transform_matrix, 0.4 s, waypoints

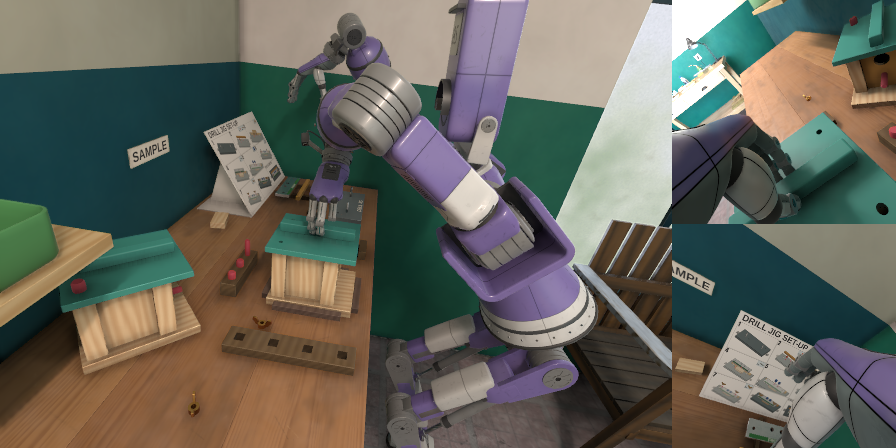R 527 -303 365, 0 0 -100, 97 -26 0, 96, tips 15 -12 123, 21 106 124, 4 106 125, -13 107 122. L 410 101 171, 0 2 -100, -3 -100 -2, 16, tips 16 -30 124, 24 -62 125, 5 -61 125, -10 -43 56. Base. Camera 325 761 516, 6 -89 -45, -99 -13 11
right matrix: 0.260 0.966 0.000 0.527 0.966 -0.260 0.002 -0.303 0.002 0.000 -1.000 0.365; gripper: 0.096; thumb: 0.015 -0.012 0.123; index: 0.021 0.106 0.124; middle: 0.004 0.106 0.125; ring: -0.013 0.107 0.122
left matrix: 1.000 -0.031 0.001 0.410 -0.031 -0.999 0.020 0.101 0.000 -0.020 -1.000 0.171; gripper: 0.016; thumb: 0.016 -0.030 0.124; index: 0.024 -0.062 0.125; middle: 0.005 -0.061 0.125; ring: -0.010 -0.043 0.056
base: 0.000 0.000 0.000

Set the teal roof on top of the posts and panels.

right matrix: 0.260 0.966 0.000 0.528 0.966 -0.260 0.002 -0.303 0.002 0.000 -1.000 0.366
left matrix: 1.000 -0.031 0.000 0.410 -0.031 -0.999 0.020 0.101 -0.001 -0.020 -1.000 0.168; gripper: 0.021; thumb: 0.016 -0.027 0.124; index: 0.024 -0.065 0.126; middle: 0.005 -0.064 0.125
